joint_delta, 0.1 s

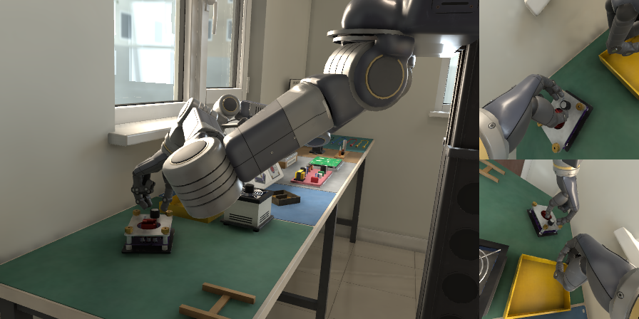R joints 34 58 -73 81 78 -63 -33, 528 -37 95, 2 8 -100, 35 93 9, 0, tips 16 40 106, 19 51 108, 7 44 68, -10 41 60, -21 40 55. L joints 39 59 -85 98 29 -80 56, 529 134 80, -4 5 -100, -100 -2 4, 32, tips 15 -23 124, 24 -70 125, 6 -70 125, -10 -40 66, -22 -39 60. Torso joints 537. Base. Camera 6 882 386, 38 -90 -21, -92 -40 5

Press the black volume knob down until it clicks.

Rt501501500i500498499m500500500r500500500l500500499 L521490504519495518501501t500500500i500500500m500500500r500500500l500500500 B500500500
